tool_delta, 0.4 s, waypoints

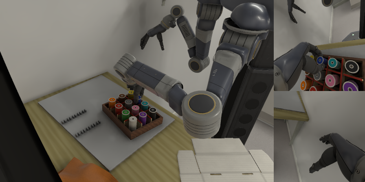R 115 516 1183, 0 100 0, -100 0 5, 96, tips 15 -12 123, 21 106 124, 4 106 125, -13 107 122, -28 104 102. L 30 554 746, 1 100 0, -26 1 -96, 22, tips 16 -28 124, 24 -65 125, 7 -65 125, -10 -43 56, -22 -42 51. Base. Camera 627, 3 57 82, 100 -5 0

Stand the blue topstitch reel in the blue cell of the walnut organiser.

R500500500500500500500 L500500503500500500501t500501500i500498500m500499500r500500500l500500500 B500500500
